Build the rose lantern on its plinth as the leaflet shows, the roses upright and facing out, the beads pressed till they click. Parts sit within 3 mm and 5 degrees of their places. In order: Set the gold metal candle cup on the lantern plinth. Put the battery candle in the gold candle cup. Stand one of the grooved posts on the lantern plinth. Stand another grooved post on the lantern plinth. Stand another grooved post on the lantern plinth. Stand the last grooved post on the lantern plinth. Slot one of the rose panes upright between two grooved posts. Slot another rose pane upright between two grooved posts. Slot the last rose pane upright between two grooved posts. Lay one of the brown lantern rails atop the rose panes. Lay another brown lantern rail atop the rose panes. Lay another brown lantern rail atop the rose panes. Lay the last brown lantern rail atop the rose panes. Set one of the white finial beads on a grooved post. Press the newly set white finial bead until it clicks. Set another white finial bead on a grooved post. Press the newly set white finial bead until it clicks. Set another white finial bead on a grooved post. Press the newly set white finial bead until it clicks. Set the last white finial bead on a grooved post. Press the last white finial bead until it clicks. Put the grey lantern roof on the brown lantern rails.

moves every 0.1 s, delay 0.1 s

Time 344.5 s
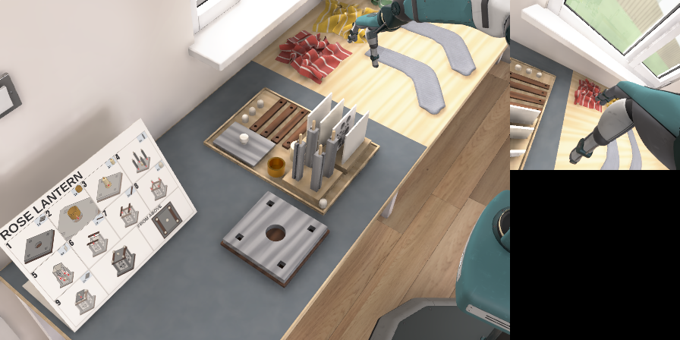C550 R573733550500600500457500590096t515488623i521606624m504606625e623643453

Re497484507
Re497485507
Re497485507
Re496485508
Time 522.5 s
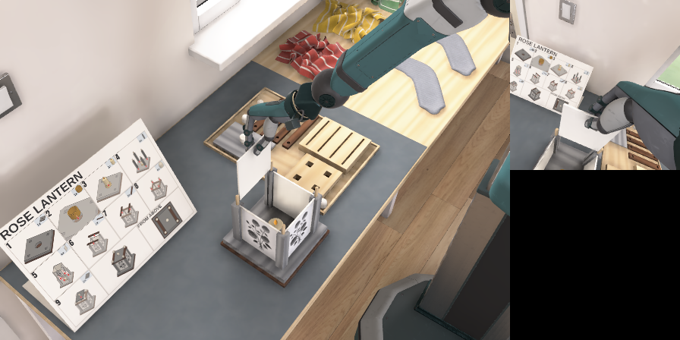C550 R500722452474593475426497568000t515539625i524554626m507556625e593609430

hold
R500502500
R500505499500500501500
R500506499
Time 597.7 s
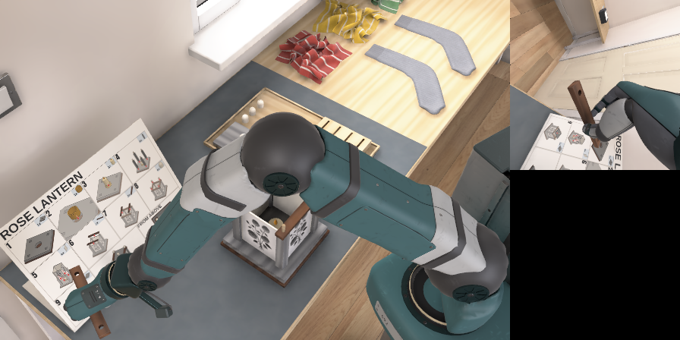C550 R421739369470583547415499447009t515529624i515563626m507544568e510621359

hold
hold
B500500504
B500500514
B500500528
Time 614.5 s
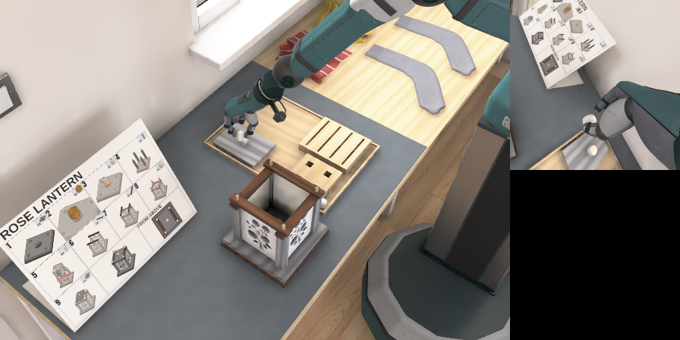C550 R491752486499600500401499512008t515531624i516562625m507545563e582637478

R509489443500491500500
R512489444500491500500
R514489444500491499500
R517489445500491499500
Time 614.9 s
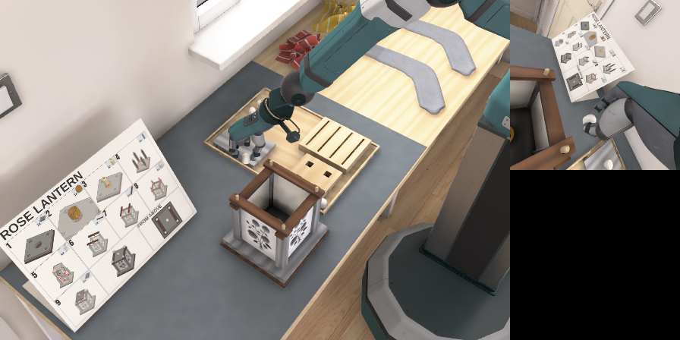C550 R496747463500600500400500499008t515531624i516562625m507545563e585630468

R519488445500491500500
R521488446500490500500
R522489447500490500500
R523491447500490499500
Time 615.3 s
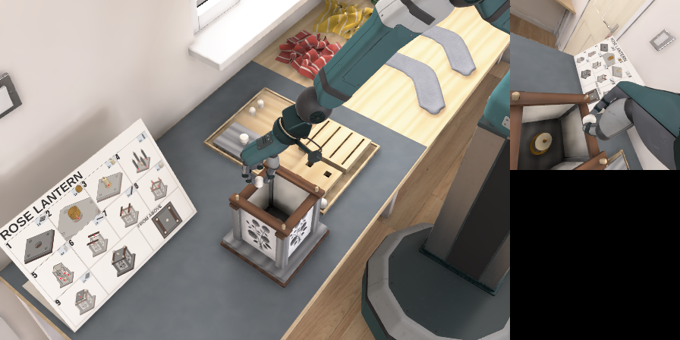C550 R505743442499600500401499485008t515531624i516562625m507545563e590623458

R523491448499491499500
R521493453499491500500
R517497460500492500500
R512502471500494499500
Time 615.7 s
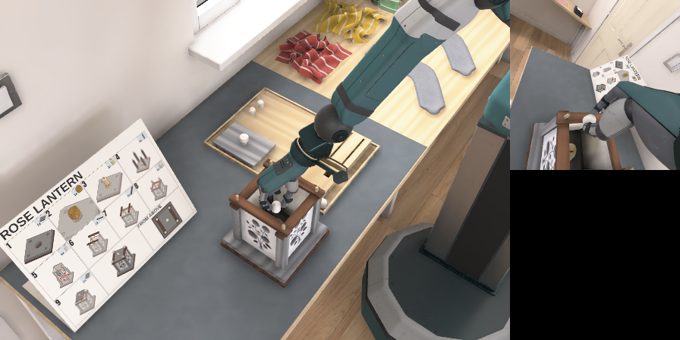C550 R513740423499600500404499472008t515531624i516562625m507545563e594620450

R507505481
R504504491499499500500
hold
R501500499
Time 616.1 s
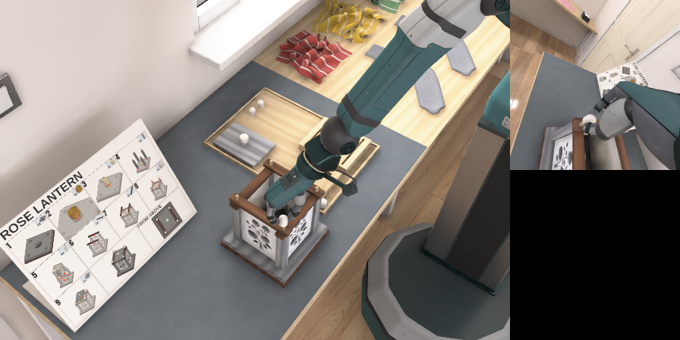C550 R515741418500600500405500469008t515531624i516562625m507545563e594620448

hold
hold
hold
R500500500501499499500
hold
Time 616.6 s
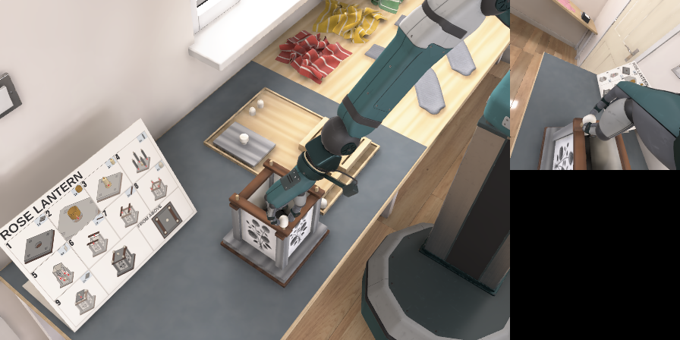C550 R515741418500600500405500469008t515531624i516562625m507545563e594620448

R500501500501499499500
R500502500502498499500
R500503500502498499500
R500504500501499499500
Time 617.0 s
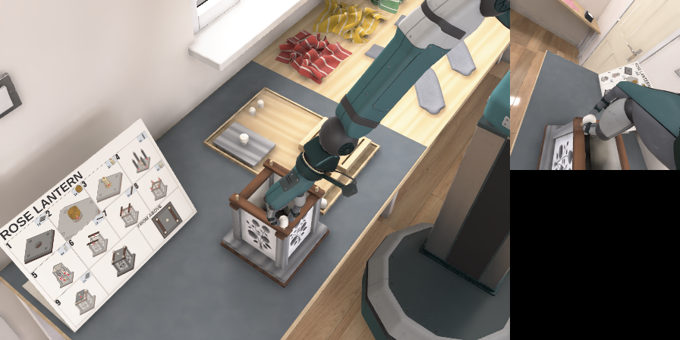C550 R515742418502600502406502467008t515531624i516562625m507545563e594621448

R500505500501499499500
R500507500
R500507500500500500500
R500507500
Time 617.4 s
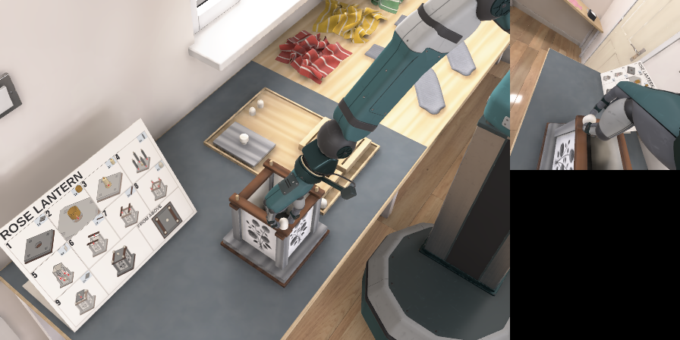C550 R515745418503600503406503466008t515531624i516562625m507545563e593623447

hold
hold
hold
Rt500505499i500496499
Rt500501500i500499500
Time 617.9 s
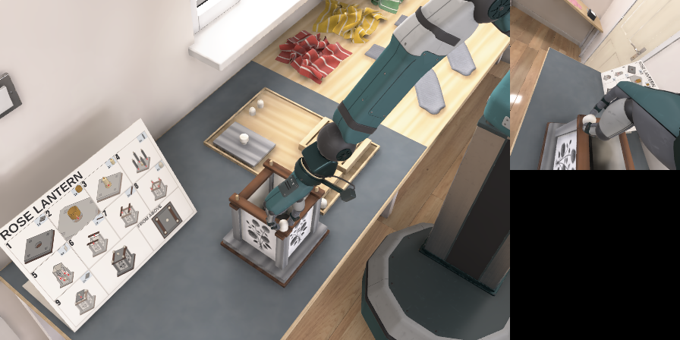C550 R516746418502600503406503466008t515531624i516562625m507545563e592623447

Rt500498500i500502500
Rt500496500i500504500
Rt500494500i500506500m500500502
Ri500506500m500499507
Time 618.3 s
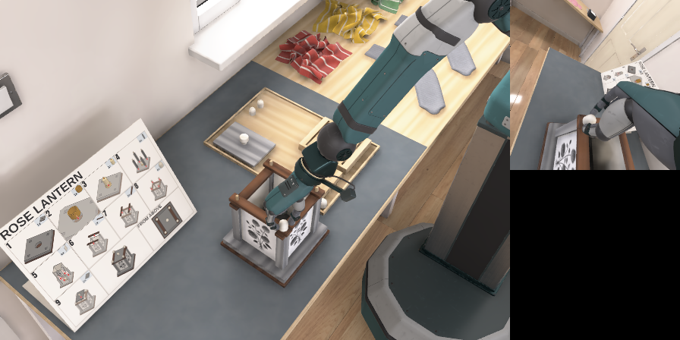C550 R516746418502600503406503466012t515528624i515565625m507545563e592623447

Ri500503500m500498507
Rm499499507
Rm499500505
Rm500500502
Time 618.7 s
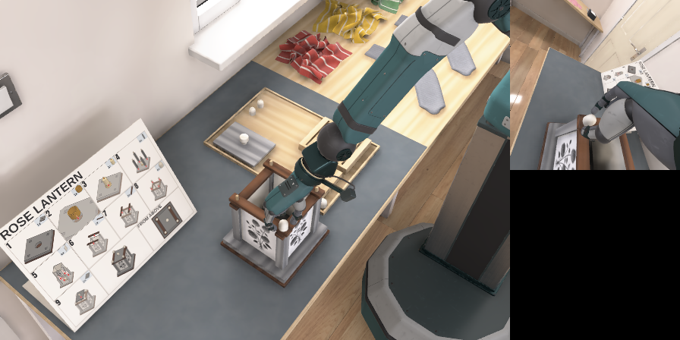C550 R516746418502600503406503466017t515524624i515569625m506543571e592623447

Rm500501502
hold
hold
R500497500m500500501
R500493500
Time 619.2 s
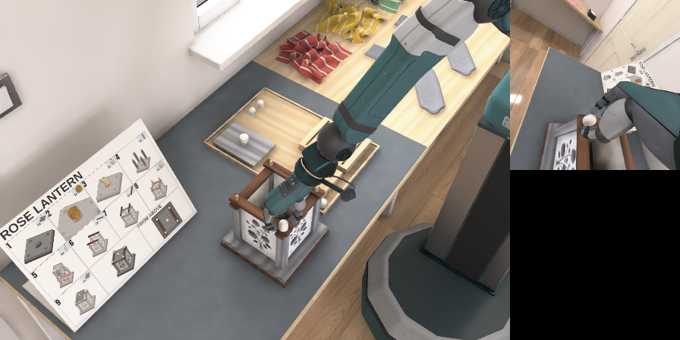C550 R515745418502600503406503466018t515524625i516569625m506544574e593623447

R500489500500500501500
R500486500499500502500t500506500i499496500
R500487500499500502500
R500491501500500502500i500496500
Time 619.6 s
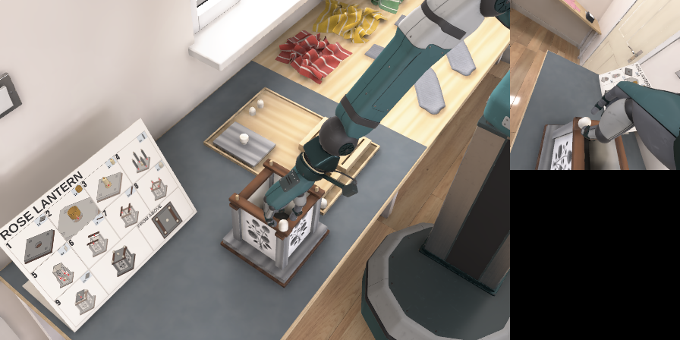C550 R515740418500600502406501466013t515528625i515567625m506543574e595620448

R500496500500500501500t500505500i500495500
hold
R500500500t500501500i500499500
Rt501505499i501496499m500500499
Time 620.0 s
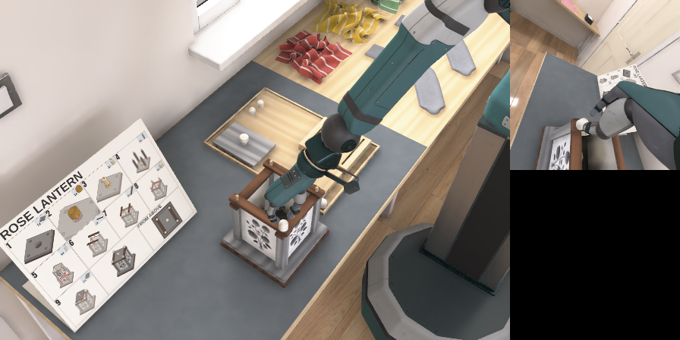C550 R515739418499600502406500466006t515532625i515563625m506543574e595619448

Rt500505500i501496500m500500501
Rm500500501
Rt500503500i500497500
Rt500504500i500496500
Rt500505500i500496500m500500499
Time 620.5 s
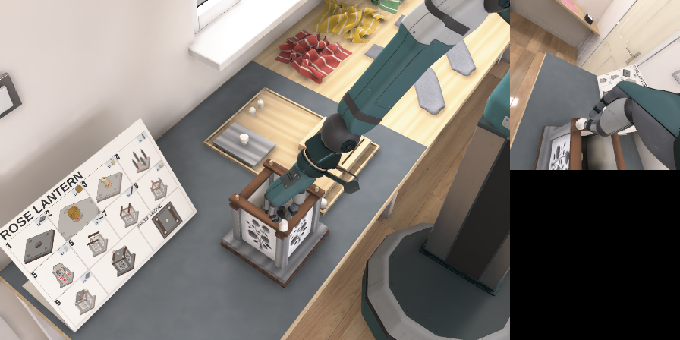C550 R515739418499600502406500466000t516537624i516558625m506543575e595619448

Ri500496500
Rt499504500i500496500
R500501500i501496500
R500503500t500504499i500497499
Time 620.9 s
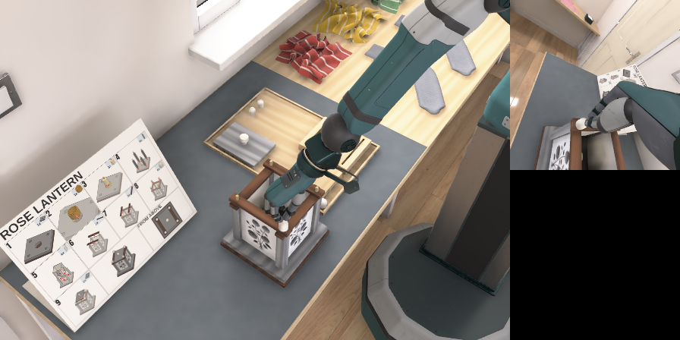C550 R515739418499600502406500466000t515541625i516554626m506543574e595619448

R500506500t501510497i501492497m500500498
R500509500t501506498i501496498m500500497
R500510500m500500497
R500510500m500500497
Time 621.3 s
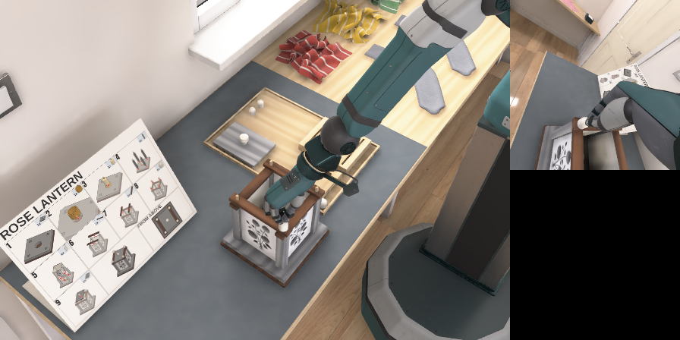C550 R515742418499600502406500466000t515543624i516554625m506544572e594621448

R501513500t501507498i501493498m500500497
R501516500
R501518500i501492498
hold
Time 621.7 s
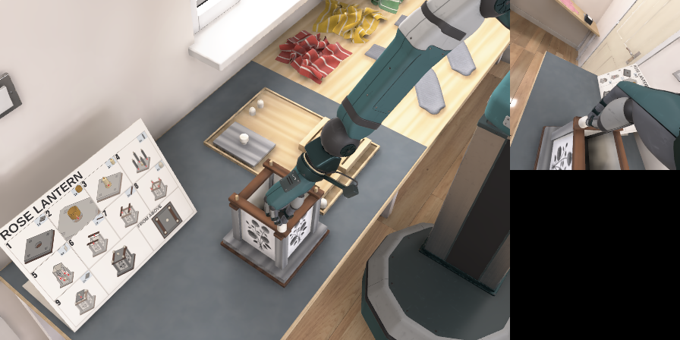C550 R515742418498600502406499466000t515543624i516554626m506544569e593622447

hold
hold
R501508501
R501498501
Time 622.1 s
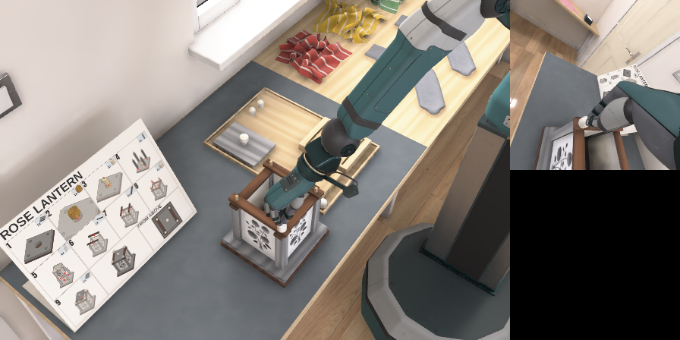C550 R515742418499600502406499466000t514543625i516554626m506543568e594621447

R500490500t501501499i500498499m500500501
R501485500t500491500i499508500m500500504
R501485500t501486500i499516501m500500506
R500490500t500485500i499513500
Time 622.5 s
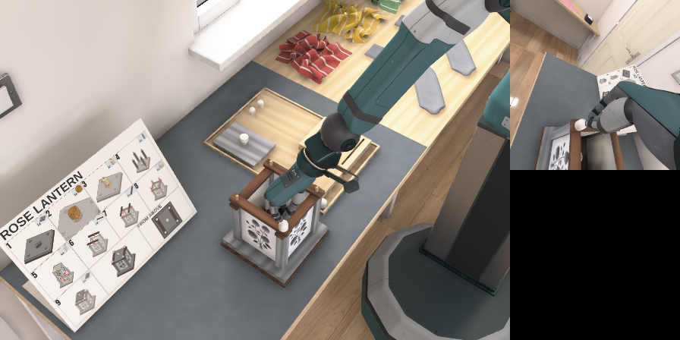C550 R515737418499600502406500466001t515536624i516560626m506543572e596618448

hold
hold
hold
hold
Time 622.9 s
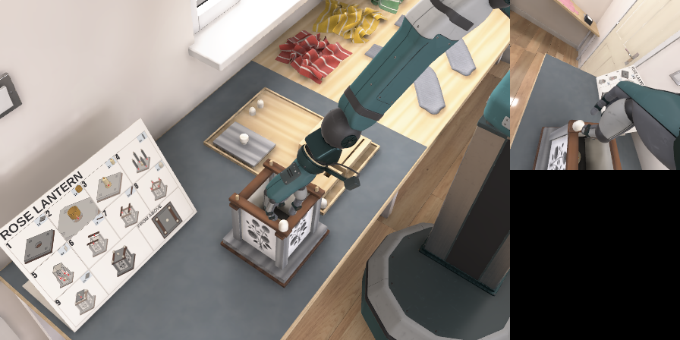C550 R515736418499600502406500466014t515526624i515567626m506544574e597617448

R500501506500501500500
R499502514500503500500
R498503528500505500500
R497505539500507500500
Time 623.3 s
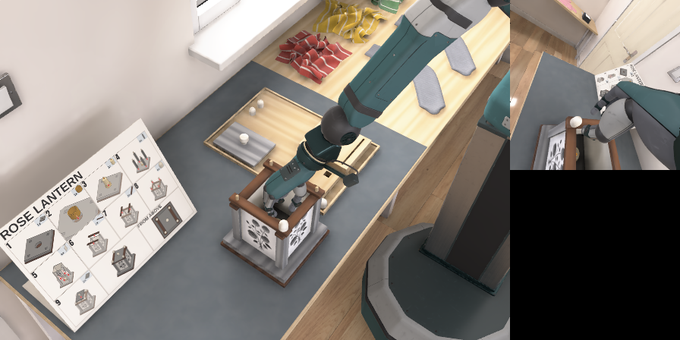C550 R515737424499600502405500470015t515526624i515567626m506544574e596617451

R497507548500509500500
R496507553500511500500
R496508556500511500500
R495507556500511500500
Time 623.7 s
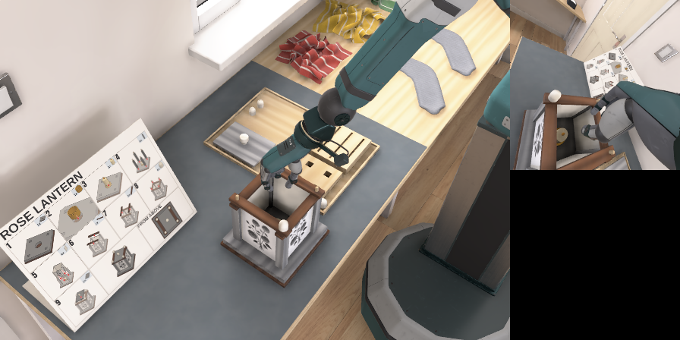C550 R513740445500600501401500484015t515526624i515567626m506544574e594617460

R496507556500511500500
R496507557500511500500
R496507557500511500500
R496507557500511500500
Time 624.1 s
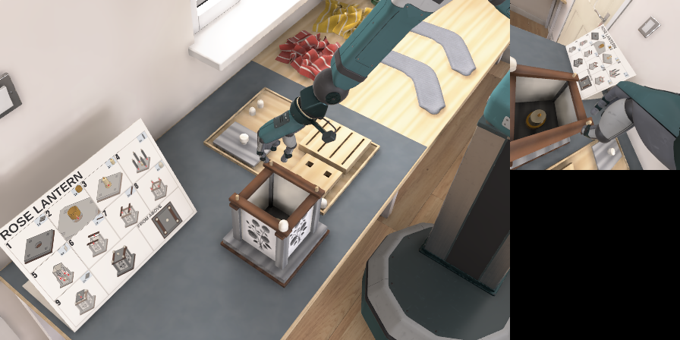C550 R511743467500600501400500500015t515526624i515567626m506544574e592619469

R496508557500511500500
R496508557500510500500
R496507556500510500500
R497507556500510500500
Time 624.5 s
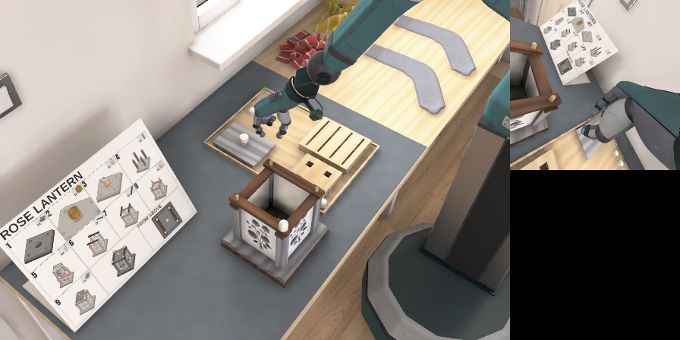C550 R509746490501600501401501516015t515526624i515567626m506544574e590623480

R497507556500510501500
R497507557500510501500
R497507556500510500500
R497507556500509500500
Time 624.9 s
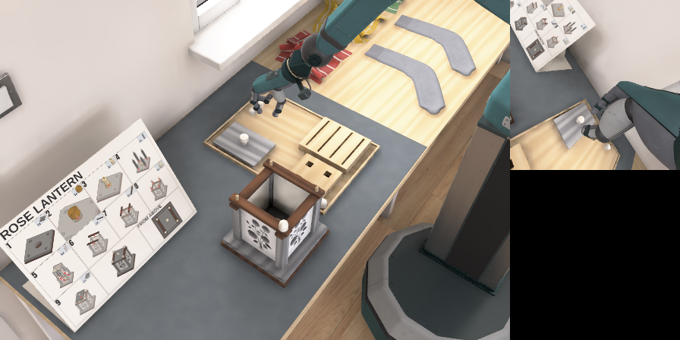C550 R507749513501600500405501530015t515526624i515567626m506544574e589628490

R497507556501509500500
R497508556500509501500
R497509556500509501500
R497512555500508500500
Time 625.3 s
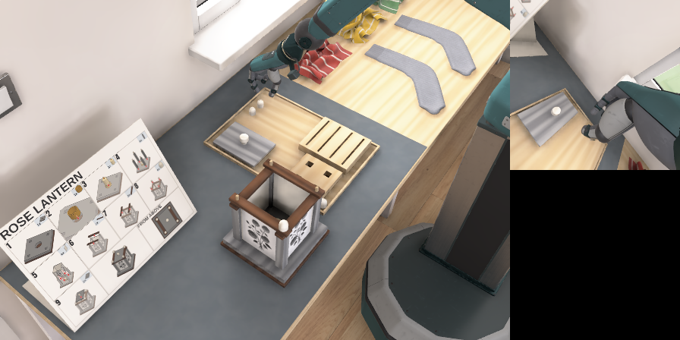C550 R505752535500600500409500542015t515526624i515567626m506544574e588636501

R497517552501507500500
R497523547501506501500
R498526538501505501500
R499528529500504501500
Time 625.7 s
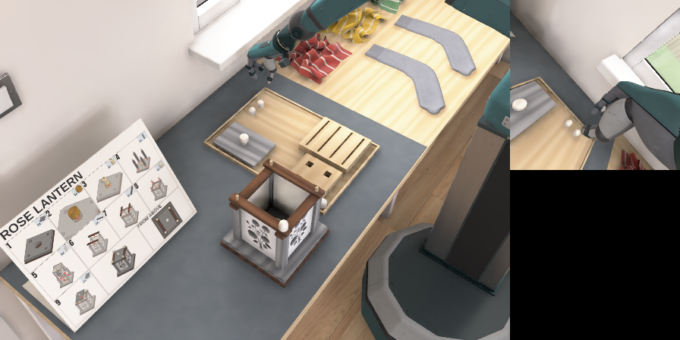C550 R503761554501600500414501550015t515526624i515568626m506544574e587650510

R500530521500503500500
R500533516
R500534510501501501500
R500534506
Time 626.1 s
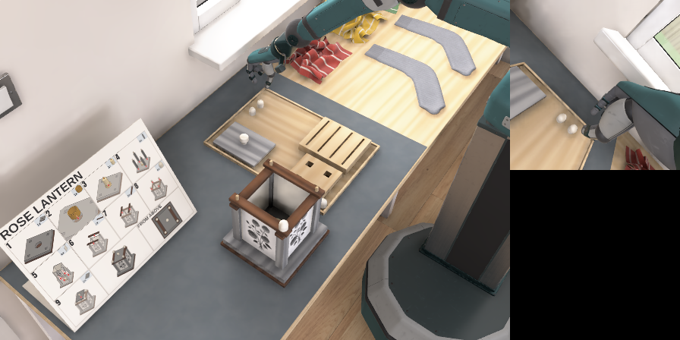C550 R503774561501600500415501553015t515526624i515568626m506544574e586665514

R500527503
R500519501
R500509500
hold
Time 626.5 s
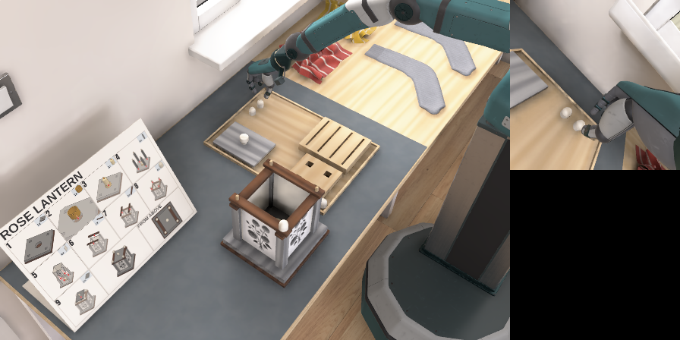C550 R503783562500600500415500553015t515526624i515568626m506544574e586673514

hold
hold
R500502500
R500506500
R500511500
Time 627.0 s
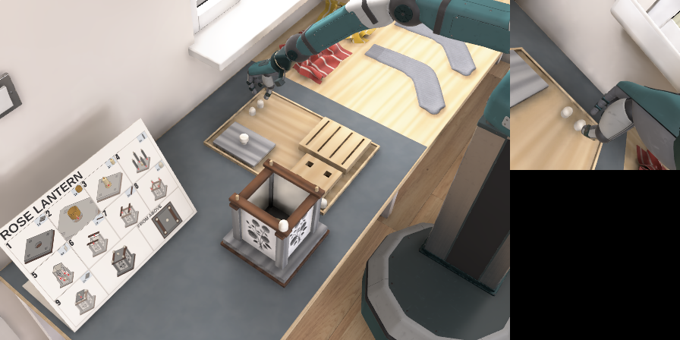C550 R503784562500600500415500553015t515526624i515568626m506544574e586674514

R500515500499501500500
R500516500
R501514500500500500500t500506500i500495500
R501511500
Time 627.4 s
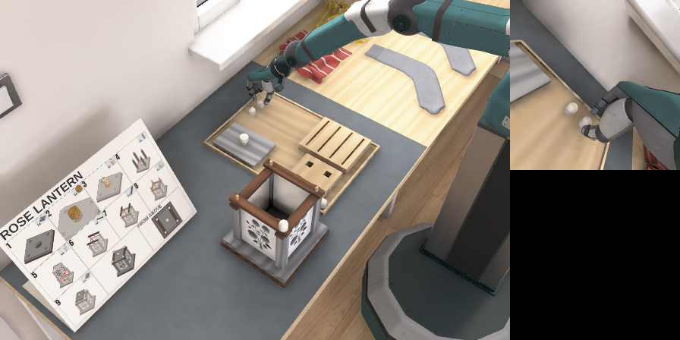C550 R503790562500600499416501554013t515527624i515567626m506544574e586681514

R500507500t500506500i500494500
Rt500505500i500494500
R500501500t500503499i500496499
Rt501507498i501492497m500500497
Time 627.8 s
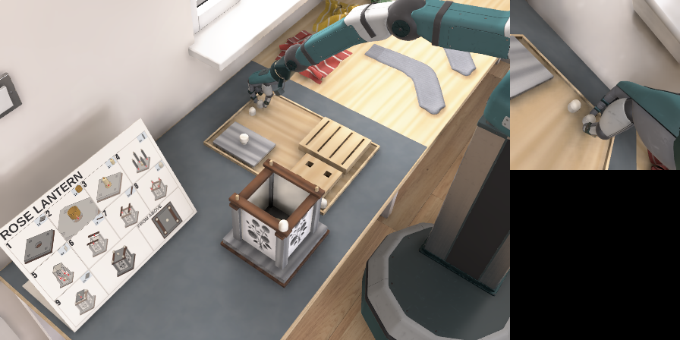C550 R503792562500600500416500554008t515531625i515563626m506544574e586683514

Rt501512496i502488495
Rm500500497
Rt501512496i502488496m500500497
Ri502488497m500500497
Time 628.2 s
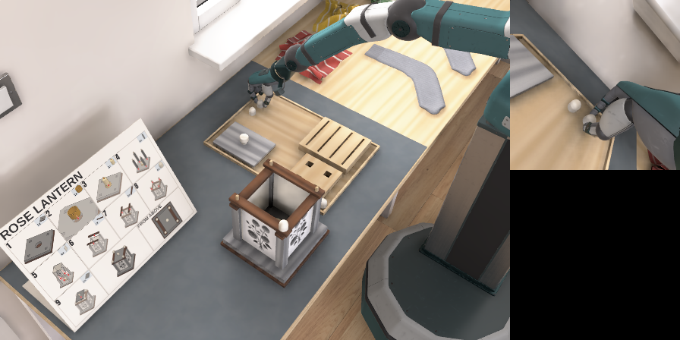C550 R503792562500600500416500554007t515531624i515562625m507544571e586683514

Rm500500497
R500500500
Rt501512497m500500497
R500499499
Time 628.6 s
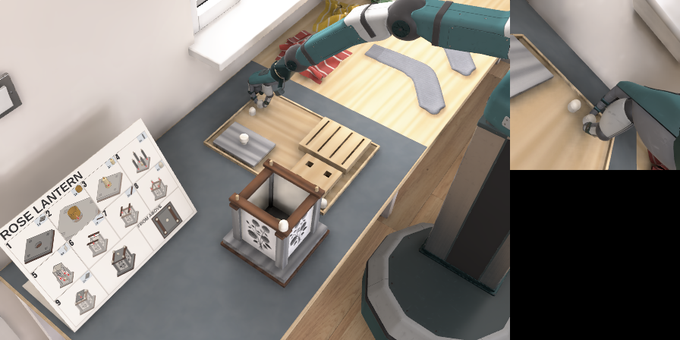C550 R503792562500600500416500554006t515532624i516562626m507544568e586683514

R501495497
R502490493500499500500t501511497i501489497m500500497
R505484481500498500500
R508480469500496500500
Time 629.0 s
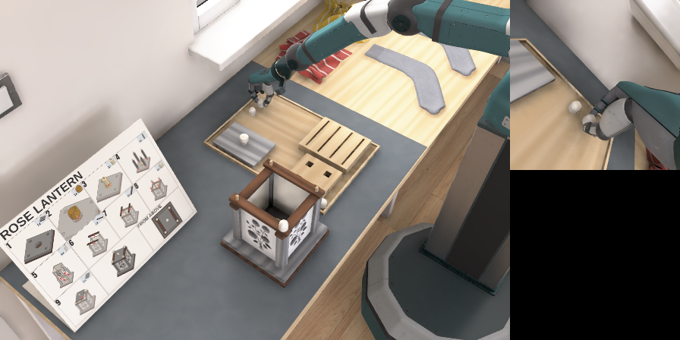C550 R504789559500600500415500553007t515531624i515562626m507544564e585675513

R510478460500495500500m500501498
R512478455500495499500
R512478452499494499500
R512478451499494499500
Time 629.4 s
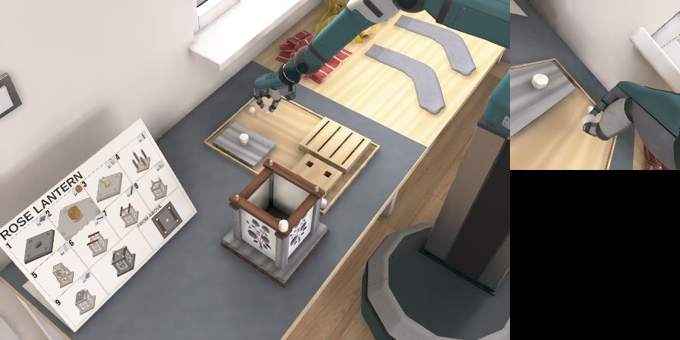C550 R509779541500600500411500546007t515531624i515562626m507545562e584656507

R512479450500493499500
R512479450500493499500
R512480450500493499500
R512480450499493499500
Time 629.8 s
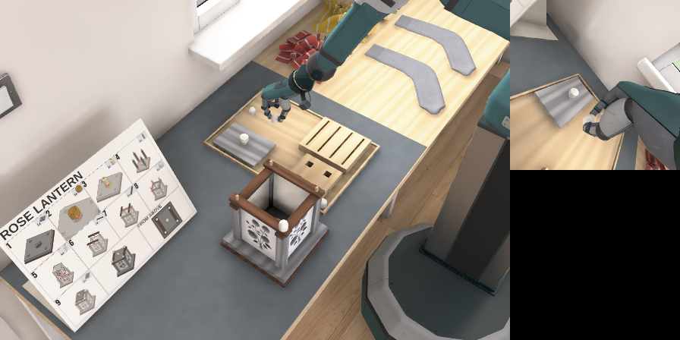C550 R515770521500600500407500537007t515531624i515562626m507545562e584642498

R511479450500492499500
R511479450500492500500
R512480449500491500500
R512480450499491499500
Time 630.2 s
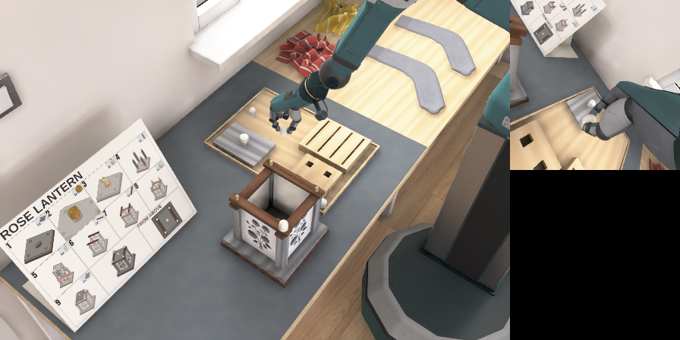C550 R520762501500600500403499525007t515531624i515562626m507545562e587630487

R511479450499491499500
R511479450499491500500
R512479449500490500500
R512480450500490499500
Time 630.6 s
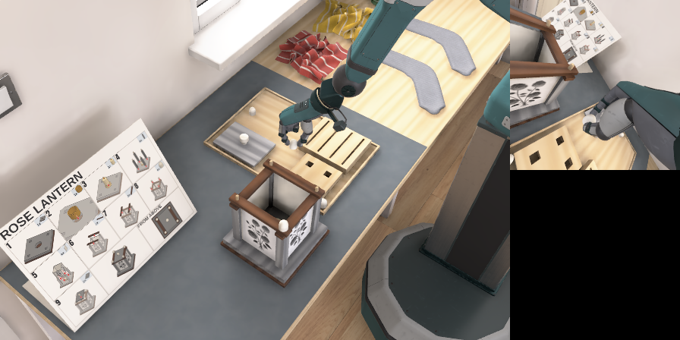C550 R525753481500600500401500512007t515531624i515562626m507545562e591621477

R512480450499490499500
R512480449499490500500
R512480449500489500500
R512482450500489500500
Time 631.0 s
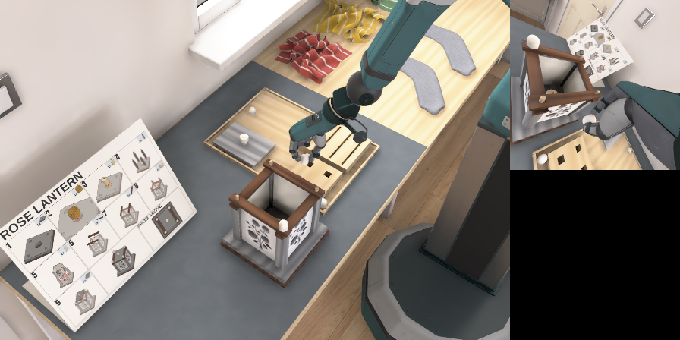C550 R531745462500600500400500497007t515531624i515562626m507545562e598613467

R511486455500490499500
R509490462499492499500
R506496472499495500500
R504501482499497500500
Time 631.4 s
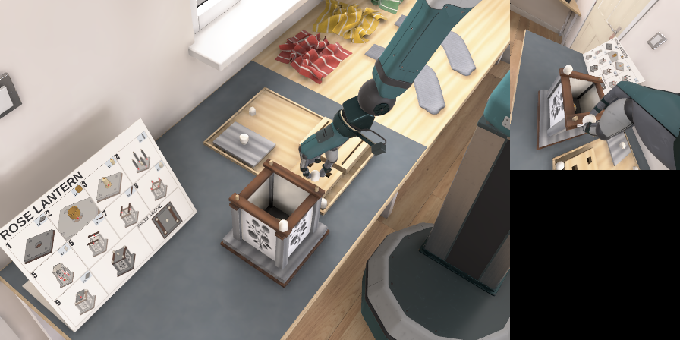C550 R535740447500600500401500486007t515531624i515562626m507545562e602609460

R502503491500498500500
hold
hold
hold
R500501499500499499500
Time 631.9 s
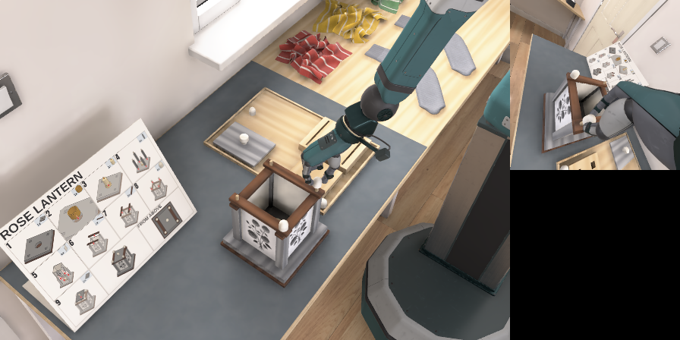C550 R535741444500600500401500484007t515531624i515562626m507545562e602610459

R500502499501499498500
R500503499501499498500
R500504499501499499500
R500506499
